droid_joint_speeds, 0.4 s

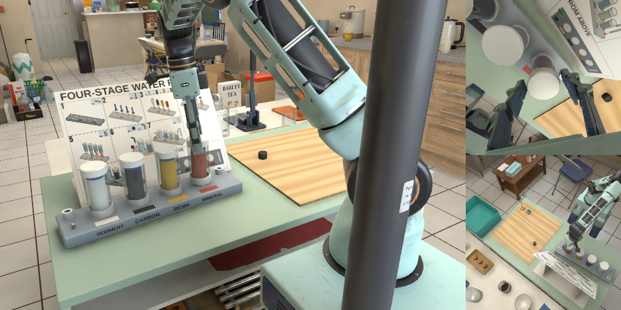R joints -51 36 -55 91 24 72 106, 519 85 147, -5 -11 -99, 91 -40 0, 68. Torso joints 346. Base. Camera -300 415 483, 81 -43 -39, -47 -88 -2

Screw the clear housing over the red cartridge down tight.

[0.23, -0.37, 0.49, 0.23, -0.34, -0.38, -1.87, 0.50, 0.000, 0.000, 0.000, 0.000]
